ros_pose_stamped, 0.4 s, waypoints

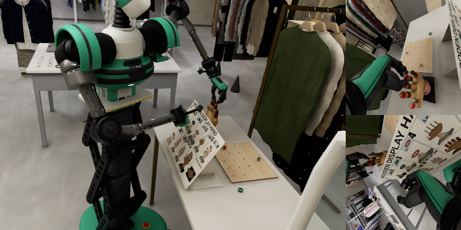R 124 290 276, -78 63 4, 25 37 -90, 28, tips 15 25 124, 21 69 125, 4 68 125, -12 69 122, -28 71 109. L 145 569 259, 2 -3 -100, -100 -5 -2, 10, tips 15 -33 124, 24 -58 125, 6 -59 125, -10 -40 58, -21 -41 52. Base. Camera 909 -697 937, -57 67 -48, 72 69 10
right_pose: {position: {x: 0.1242, y: 0.2902, z: 0.2760}, orientation: {x: -0.540, y: -0.432, z: 0.154, w: 0.706}}
right_gripper: {position: 0.0280}
right_thumb: {thumb_x: 0.0150, thumb_y: 0.0253, thumb_z: 0.1243}
right_index: {index_x: 0.0210, index_y: 0.0685, index_z: 0.1254}
right_middle: {middle_x: 0.0041, middle_y: 0.0681, middle_z: 0.1249}
right_ring: {ring_x: -0.0124, ring_y: 0.0686, ring_z: 0.1217}
right_little: {little_x: -0.0276, little_y: 0.0709, little_z: 0.1092}
left_pose: {position: {x: 0.1446, y: 0.5692, z: 0.2593}, orientation: {x: 0.726, y: -0.688, z: 0.018, w: 0.003}}
left_gripper: {position: 0.0100}
left_thumb: {thumb_x: 0.0150, thumb_y: -0.0334, thumb_z: 0.1238}
left_index: {index_x: 0.0240, index_y: -0.0578, index_z: 0.1255}
left_middle: {middle_x: 0.0064, middle_y: -0.0590, middle_z: 0.1253}
left_ring: {ring_x: -0.0096, ring_y: -0.0403, ring_z: 0.0582}
left_little: {little_x: -0.0214, little_y: -0.0405, little_z: 0.0520}
base: {forward: 0.0000, left: 0.0000, turn_left: 0.000}

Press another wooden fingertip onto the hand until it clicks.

right_pose: {position: {x: 0.1245, y: 0.2906, z: 0.2758}, orientation: {x: -0.540, y: -0.432, z: 0.154, w: 0.706}}
right_gripper: {position: 0.0283}
right_thumb: {thumb_x: 0.0150, thumb_y: 0.0251, thumb_z: 0.1243}
right_middle: {middle_x: 0.0041, middle_y: 0.0683, middle_z: 0.1253}
right_ring: {ring_x: -0.0125, ring_y: 0.0686, ring_z: 0.1218}
right_little: {little_x: -0.0276, little_y: 0.0713, little_z: 0.1092}
left_pose: {position: {x: 0.1448, y: 0.5695, z: 0.2606}, orientation: {x: 0.726, y: -0.688, z: 0.018, w: 0.003}}
left_gripper: {position: 0.0163}
left_thumb: {thumb_x: 0.0151, thumb_y: -0.0295, thumb_z: 0.1238}
left_index: {index_x: 0.0240, index_y: -0.0612, index_z: 0.1254}
left_middle: {middle_x: 0.0065, middle_y: -0.0628, middle_z: 0.1251}
left_ring: {ring_x: -0.0097, ring_y: -0.0403, ring_z: 0.0583}
left_little: {little_x: -0.0209, little_y: -0.0401, little_z: 0.0522}
